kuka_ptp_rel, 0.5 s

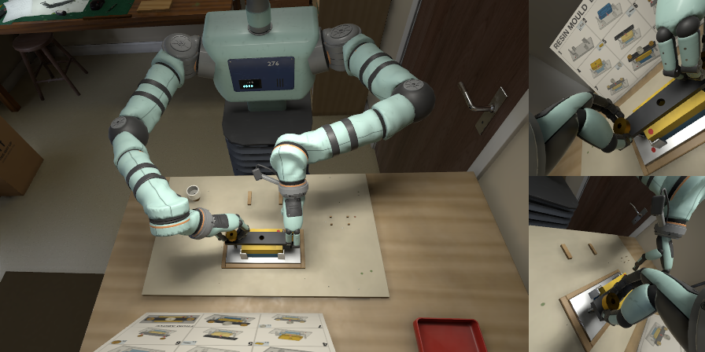R joints 87 39 -61 61 147 -98 -39, 572 -71 979, 0 0 -100, -29 96 1, 24, tips 12 21 104, 20 59 105, 6 56 105. L joints 100 47 -83 101 88 -92 115, 568 72 980, -1 0 -100, -99 -12 1, 27, tips 13 -21 104, 21 -59 105, 6 -62 105. Torso joints 223. Base. Camera 907 63 1683, -59 -7 -81, -2 100 -7

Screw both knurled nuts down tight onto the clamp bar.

R: PTP_REL {A1 3.42, A2 14.78, A3 -12.83, A4 29.68, A5 -36.97, A6 38.46, A7 54.57}
R: GRIP(2.2)
R: SET_thumb({thumb_x 5.2, thumb_y 34.2, thumb_z -17.8})
R: SET_index({index_x -2.1, index_y -22.0, index_z -7.2})
R: SET_middle({middle_x -1.7, middle_y -15.9, middle_z -8.6})
L: PTP_REL {A1 -11.76, A2 6.87, A3 12.87, A4 -4.19, A5 8.57, A6 27.66, A7 -75.89}
L: GRIP(9.2)
L: SET_thumb({thumb_x 1.2, thumb_y -16.0, thumb_z -4.0})
L: SET_index({index_x -1.0, index_y 8.1, index_z -2.0})
L: SET_middle({middle_x -1.3, middle_y 8.7, middle_z -2.8})
